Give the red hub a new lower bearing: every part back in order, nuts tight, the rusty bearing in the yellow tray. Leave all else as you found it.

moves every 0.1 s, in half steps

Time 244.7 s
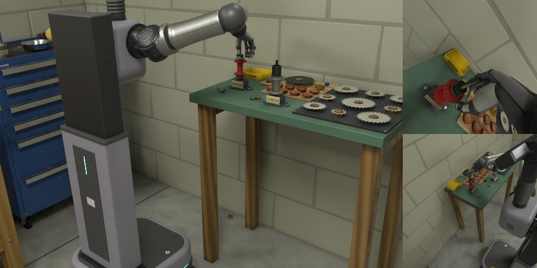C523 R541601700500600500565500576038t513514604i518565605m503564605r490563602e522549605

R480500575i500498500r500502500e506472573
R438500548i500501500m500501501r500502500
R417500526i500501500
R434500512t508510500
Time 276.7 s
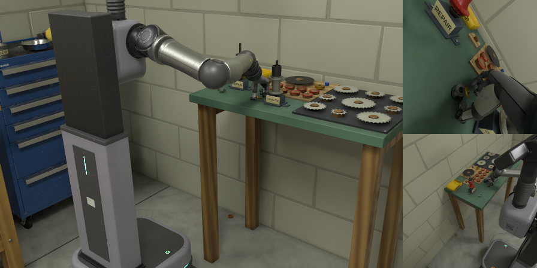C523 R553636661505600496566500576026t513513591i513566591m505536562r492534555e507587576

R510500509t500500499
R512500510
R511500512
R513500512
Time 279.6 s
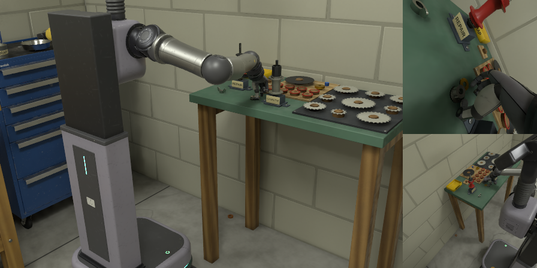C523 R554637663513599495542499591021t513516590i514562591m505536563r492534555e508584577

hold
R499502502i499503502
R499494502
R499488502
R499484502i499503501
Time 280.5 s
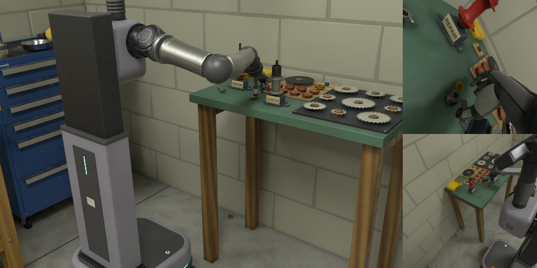C523 R554632664510599494554500584023t513515591i513564592m505536563r492534555e509583578

R495484509505546506500
R493488508505548506500
R493490508505548506500
R494494507505548504500
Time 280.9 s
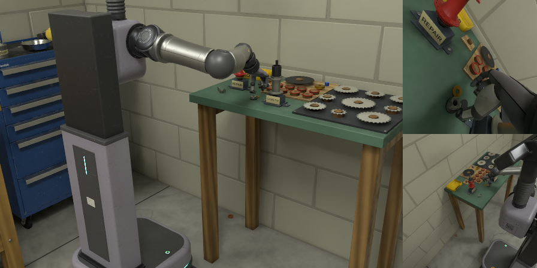C523 R553631665505600495575500566023t513515590i513564592m505536563r492534555e511580580

R494496505506548502500
R494498505506548502500
R494498505504548501500
R494500507504548501500
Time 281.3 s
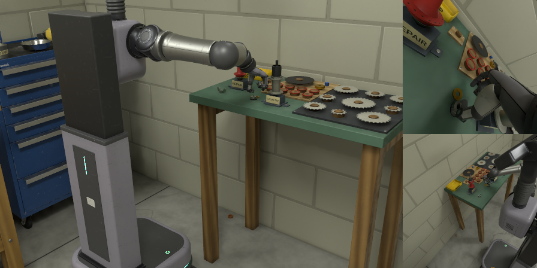C523 R552630666503600497589499546023t513515590i513564592m505536563r492534555e515574583

R494502507504548501500
R496502505506548502500
R496504505506548502500
R496506505506544502500
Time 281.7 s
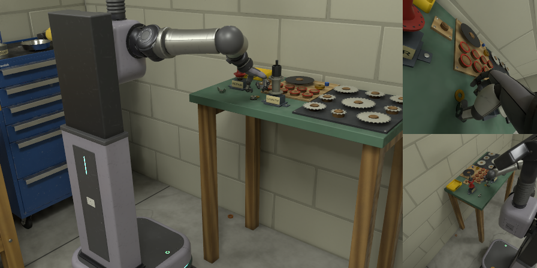C523 R551631666501600499598499519023t513515590i513564592m505536563r492534555e519565590

R494514505504534501500
R495522503502520501500
R496524501
R498522501
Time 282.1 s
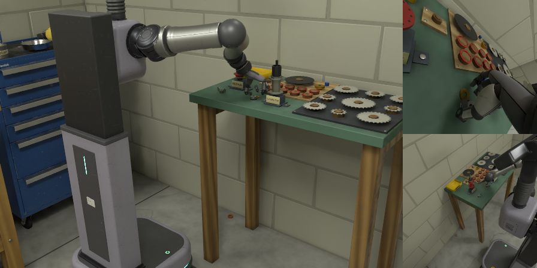C523 R551635667500600500600500504023t513515590i513564592m505536563r492534555e521560596

R498516501
R499512502
R498510501
hold
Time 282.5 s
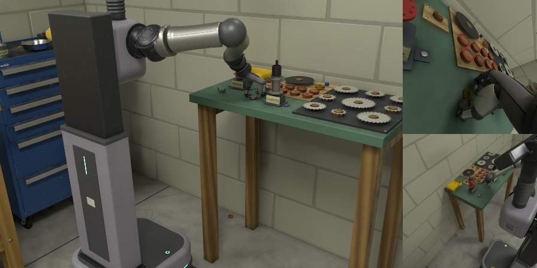C523 R551637667501600500600499504022t513515590i513563591m505536563r492534555e522560597

hold
hold
R498504501499500498500
R496504501499500496500i500500501
hold
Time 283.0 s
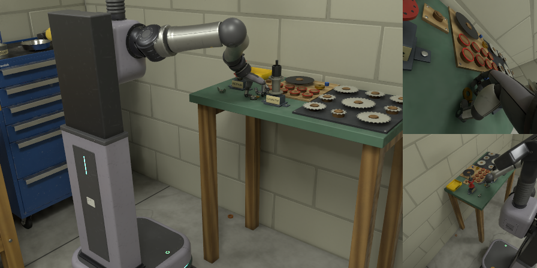C523 R551637667502600500600498504022t513515590i513563591m505536563r492534555e522560598

Rt500500501
hold
hold
Rt501504500i501495500
hold
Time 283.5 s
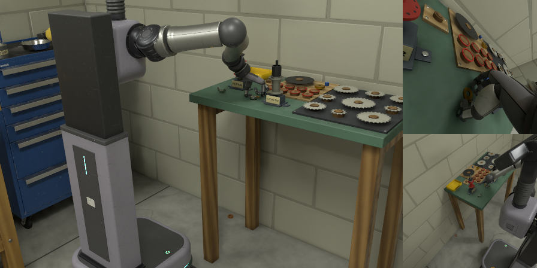C523 R551637667503600500600497504020t513517590i514562591m505536563r492534555e522560598

hold
Rt501503500i500495500
hold
Ri500496501
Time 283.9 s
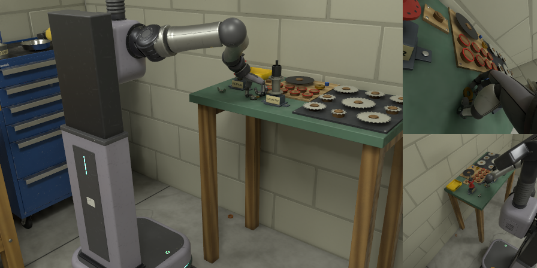C523 R550637667503600500600497504014t514520590i514557591m505536563r492534555e522560598

Rt500503501i500496501
Ri500496501
Rt500503501i500495501
Rt500502500i500499500
Ri500498499m500500499
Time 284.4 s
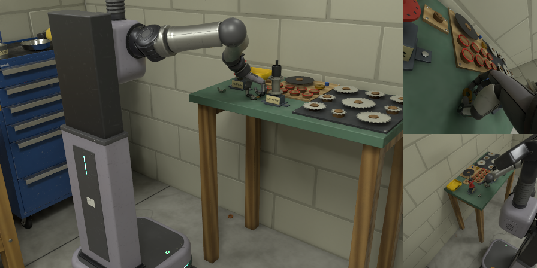C523 R551637667503600501600497504011t514522590i515554592m505536562r492534555e522560598

R498506499t501503499i501496498m500500497r500500498
R498502499
R498494499m500500497r500500497
R500482500499500502500t500502499m500500497
R499468502499500504500
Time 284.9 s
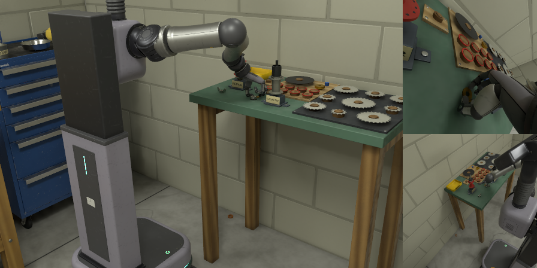C523 R551636667502600500600498504011t515522591i515554592m505536559r492534552e522560597

R498464501500500506500t500505498i501494498m500500497r500500498
R498474501
hold
Rm500500498r500500498
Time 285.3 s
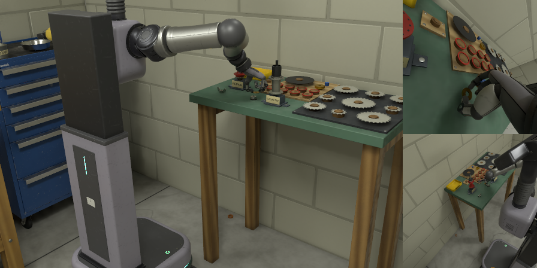C523 R550631667500600500600500504011t515522591i515554592m505536556r492534551e521560595

hold
hold
R498478501m500501498r500501498
R498458501500498500500
R498442508500488500500
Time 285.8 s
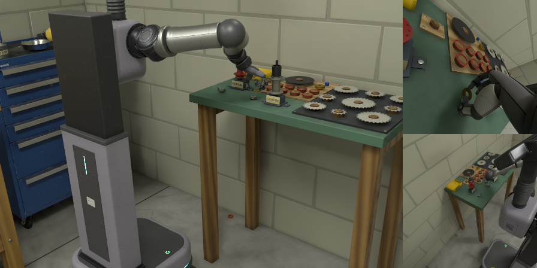C523 R551630667500600500600500504011t515522591i515554592m505537554r492535548e520560594

R497436512498478499500
R496432520499466498500r500501499
R495430524501460498500
R495430526500456500500
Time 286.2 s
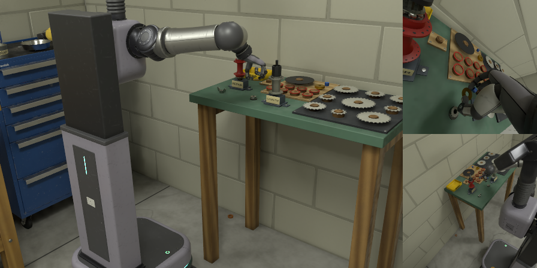C523 R550618670500600500598500520011t515522591i515554592m505538553r492536547e518562590

R494430527500456500500
R493430531500456500500
R490426535500456500500e500496500
R486418542500456500500e502478509
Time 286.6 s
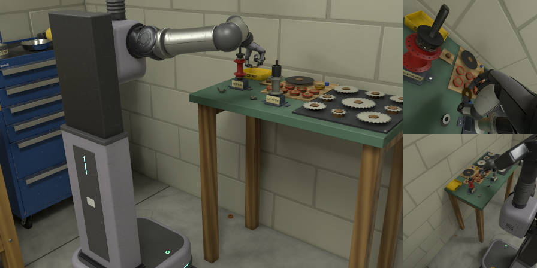C523 R549606675500600500589500545011t515522591i515554592m505538553r492536547e518561589

R481412549500456500500
R477406558500456500500
R471406562500458500500
R468416568500464500500
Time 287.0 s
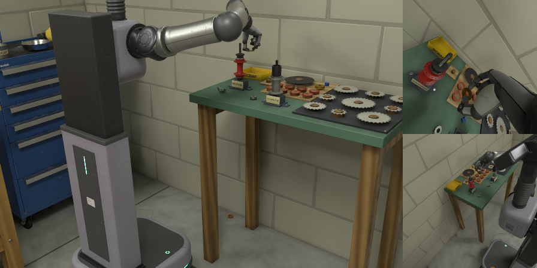C523 R546591683500600500575500566011t515522591i515554592m505538553r492536547e518553593

R464434571502470501500
R463464577
R461490576
R466514565
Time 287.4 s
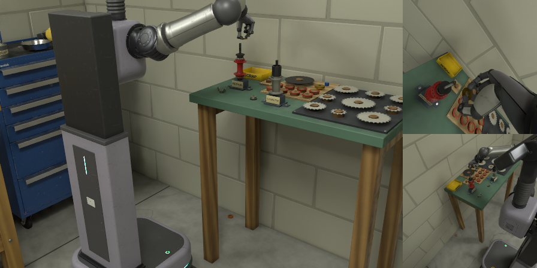C523 R541583694500600500566500575011t515522591i515554592m505538553r492536547e518542603

R474530546500498500500
R486526525
hold
R497504503
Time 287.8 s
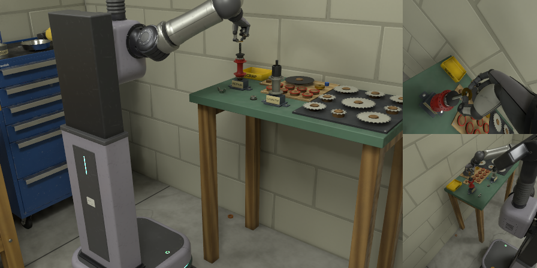C523 R537587701500600500565500576011t515522591i515554592m505538553r492536547e518539608

hold
hold
hold
R498500499
R498502499
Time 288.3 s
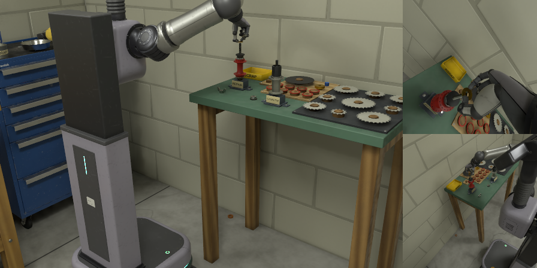C523 R537587702500600500565500576011t515522591i515554592m505538553r492536547e518539608

R498504499
R498506499
R498508501
R498506501
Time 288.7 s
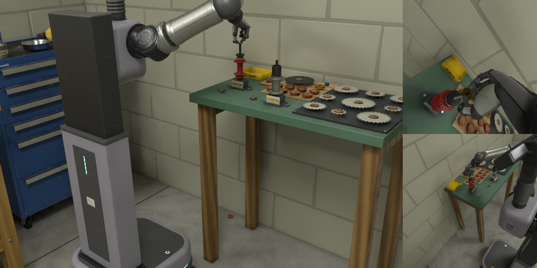C523 R537589701500600500565500576011t515522591i515554592m505538553r492536547e518540608

R498504501
hold
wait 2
R498500501
R498506501e504508499
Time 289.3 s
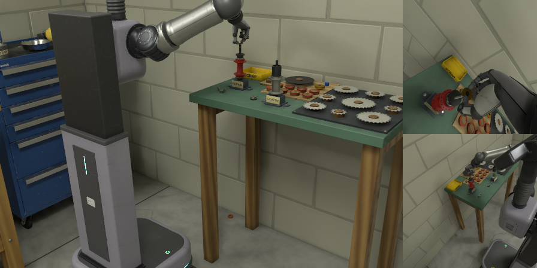C523 R537589701500600500565500576011t515522591i515554592m505538553r492536547e518540608

R498510501e506510502
R498514501
R498514501
R498514501
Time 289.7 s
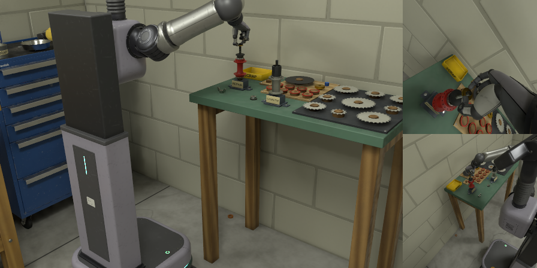C523 R537591702499600500565500576011t514522591i515554592m505538553r492536547e519541608

R498514499
R498512499
hold
R498502501
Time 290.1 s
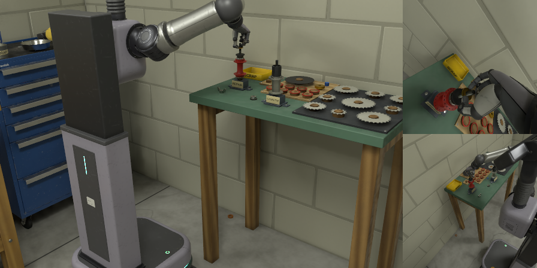C523 R537594701499600500565500576011t515522591i515554592m505538553r492536547e520542608

hold
hold
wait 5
R496496499501502498500t499503498i500496498
Rt500501500i500499500
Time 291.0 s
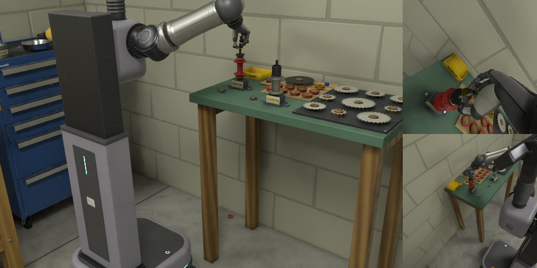C523 R537594701500600500565500576011t514522591i515554592m505538553r492536547e519542608

Rt500499500i500501500
R498498501t500497500i500503500
R498492501t500495500i500504500
R501486498t499491501i499509500m500499503r500499502
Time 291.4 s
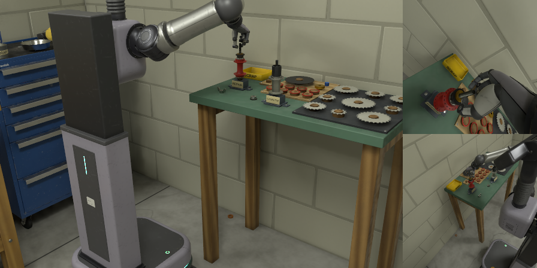C523 R537593701500600500566500575015t514520591i515557592m505538553r492536547e519541608

R513486483t499492500i499509499m500499506r500498505
R529490465t499495499m500499506r500498507
R539494451m500500505
R540494449m500500504r500500504
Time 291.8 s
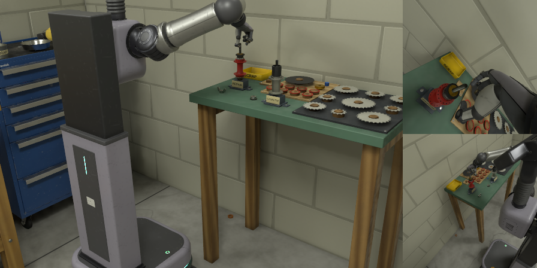C523 R540591698500600500566499575026t513513591i514565591m505536558r492534552e519544604

R528496462
Rm500500502
R504498495r500500501
hold
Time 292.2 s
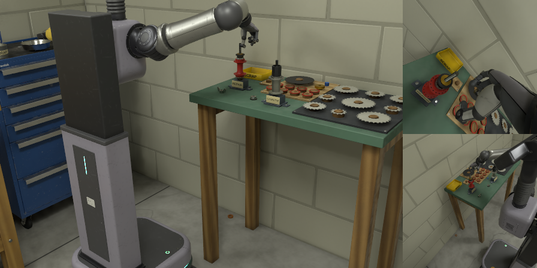C523 R545591692500600500566500575026t513513590i514566591m505536562r492534555e519547599

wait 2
Rt500500501i499501502
Rt501497506i498506508
Rt501490512i498514513
Rt501482512i500518510
